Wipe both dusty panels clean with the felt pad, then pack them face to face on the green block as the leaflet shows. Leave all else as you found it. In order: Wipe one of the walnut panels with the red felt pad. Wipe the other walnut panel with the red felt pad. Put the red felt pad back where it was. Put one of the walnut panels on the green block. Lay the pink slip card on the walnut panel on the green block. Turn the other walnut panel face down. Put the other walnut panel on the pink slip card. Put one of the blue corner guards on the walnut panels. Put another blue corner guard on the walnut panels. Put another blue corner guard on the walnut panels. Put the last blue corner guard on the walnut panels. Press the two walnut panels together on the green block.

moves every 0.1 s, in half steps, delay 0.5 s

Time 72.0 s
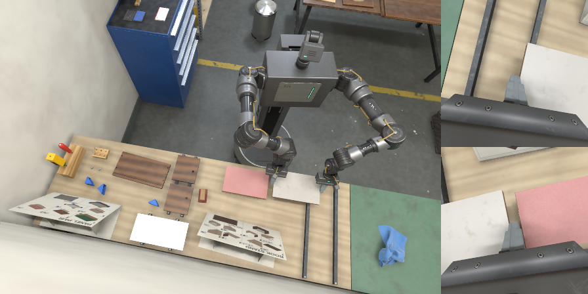C567 R576857347491590458401499517000e529759376 L644857335495591459401502515000e699768376

R412496517499500497500 L385496520498504506500
R410496518 L384496522
R410496518 L386496523
R412496517e409508576 L386496523
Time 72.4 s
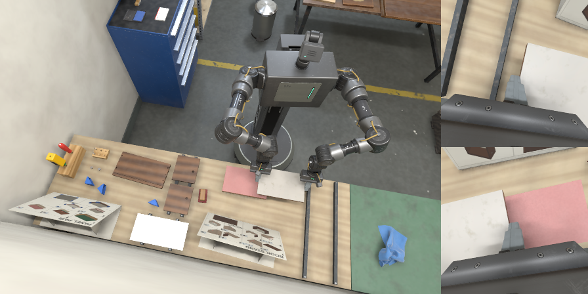C567 R557855350491590458402499517000e512759380 L625856338495591459401502516000e683766373

R417502517e419510576 L391502521
R426510514500500496500 L400512520
R455526509 L430528516
R483536504 L459536511
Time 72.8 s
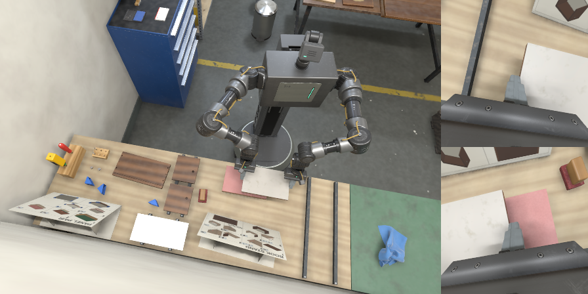C567 R535855353491590458402498518000e490761391 L603855340495591459401502517000e662768373

R503524499 L478524506
L487508505
hold
L486496507
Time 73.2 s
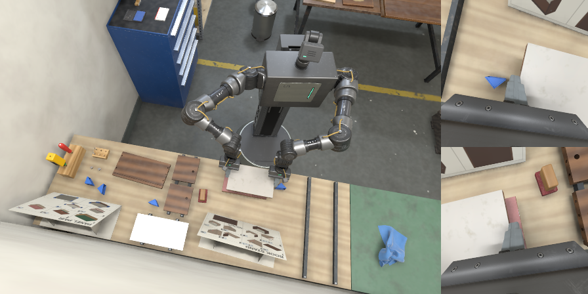C567 R515857356491590458402498519000e472764406 L583857343495591459401502517000e643771377

hold
hold
R512506498 L487508505
R511514500 L487516510
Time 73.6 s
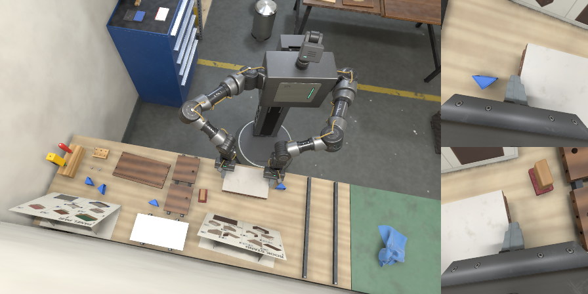C567 R511862356491591459402498519000e469769409 L579862344494591459401502517000e638775379

R511514500 L487516510
R511510500 L486512507
R513506499 L487506505
R513500499
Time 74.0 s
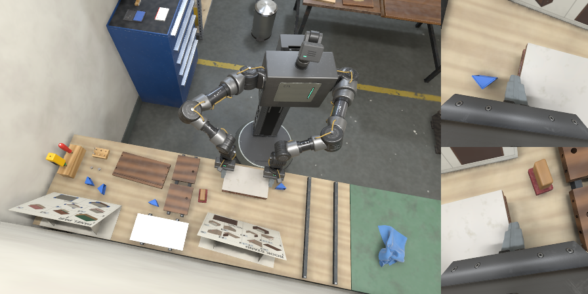C567 R511862357491591459402498519000e469769409 L579862344494591458401502517000e638775379

hold
hold
R507500499 L494500504
R502498501 L499498502
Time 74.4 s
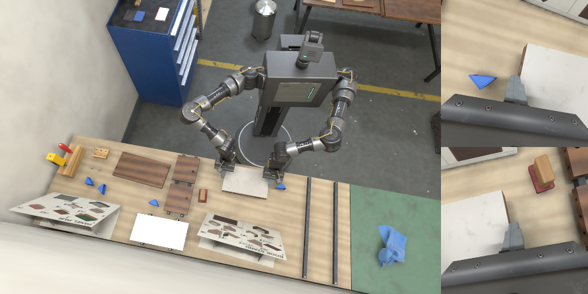C567 R511866357490591459402498519000e469771409 L579866344494591458401502517000e638778379

R492496503 L506496501
R487490505 L514490497e517486492
R489474504 L514474497e516476494
R495458502 L509460499e508466497
R497454501 L504456500e507468499
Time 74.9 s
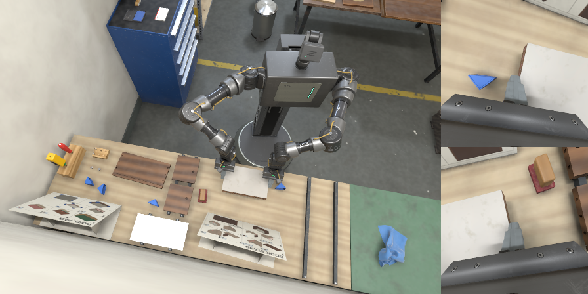C567 R511866357491590458402499519000e469771409 L579866345494591458401501517000e638778379

R498458499 L502458501
R500476500 L500476500
R500492500
hold
